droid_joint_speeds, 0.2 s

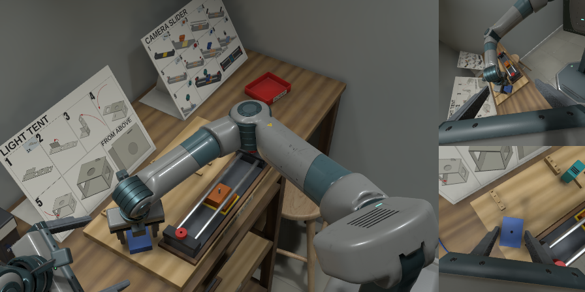R joints 82 36 -89 106 -114 97 118, 635 -223 850, 21 -24 -95, -75 -66 0, 71. L joints 72 29 -36 110 -74 88 -47, 528 18 1153, -8 -78 -62, -81 41 -41, 128. Torso joints 650. Base. Camera 92 439 1983, 31 -65 -70, -90 -43 0

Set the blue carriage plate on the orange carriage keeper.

[0.00, 0.00, -0.01, -0.01, 0.01, -0.01, -0.01, 0.76, 0.00, 0.00, 0.00, 0.00, 0.00, 0.00, 0.00, 0.00, 0.001, 0.000, 0.000, 0.00]
